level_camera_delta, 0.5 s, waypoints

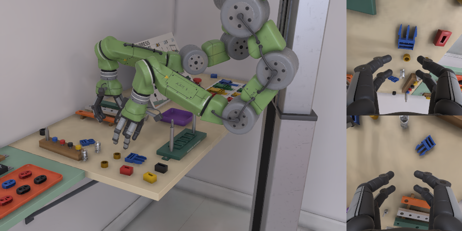R -211 580 1415, 1 100 -3, -99 1 17, 42, tips 18 -29 147, 18 29 147, -18 29 146, -18 -29 146. L -135 584 1249, -30 95 10, -30 0 -95, 54, tips 18 35 146, 18 -35 147, -18 -35 147, -18 35 146. Base. Camera 657, 1 37 93, 100 -4 0

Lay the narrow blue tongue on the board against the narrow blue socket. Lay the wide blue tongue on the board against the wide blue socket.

R410513425490593508499i500500500m500500500r500500500 L504506494503510508501t500500500i500500500m500500500r500500500 B500500500
